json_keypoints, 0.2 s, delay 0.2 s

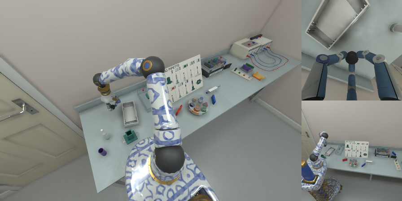R 558 98 924, 1 -1 -100, 2 100 0, 27, tips 0 -21 146, 19 11 146, -19 11 146. Base. Camera 5 112 1596, 53 -32 -78, -52 -86 0
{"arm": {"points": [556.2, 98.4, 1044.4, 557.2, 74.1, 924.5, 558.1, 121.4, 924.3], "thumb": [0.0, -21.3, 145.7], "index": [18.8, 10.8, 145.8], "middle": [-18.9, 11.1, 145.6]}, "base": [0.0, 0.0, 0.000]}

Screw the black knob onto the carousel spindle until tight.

{"arm": {"points": [513.1, 3.7, 1053.9, 512.6, -13.9, 934.1, 514.2, 18.4, 933.7], "thumb": [0.0, -11.2, 141.4], "index": [3.9, 2.7, 138.8], "middle": [-4.1, 2.9, 138.6]}, "base": [0.0, 0.1, 0.000]}
